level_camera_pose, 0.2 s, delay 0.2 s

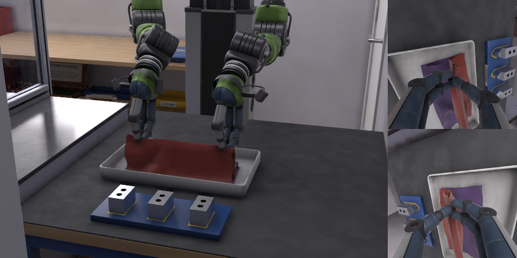R -124 413 1094, -10 94 -33, 27 35 90, 0, tips 0 -10 143, 12 7 144, -12 3 145. L 68 414 1043, -10 94 -33, -50 -34 -80, 0, tips 0 9 143, 12 -8 145, -12 -4 145. Base. Camera 493, 0 34 94, 100 0 0
R469603523490594467527535590000t500500500i500500500m500500500 L517603511490594467450466420000t500500500i500500500m500500500 B500500500

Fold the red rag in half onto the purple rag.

R471612532492596473528529592000t500507497i500497499m500495498 L519612517492596472449472418000t500494497i500503499m500505498
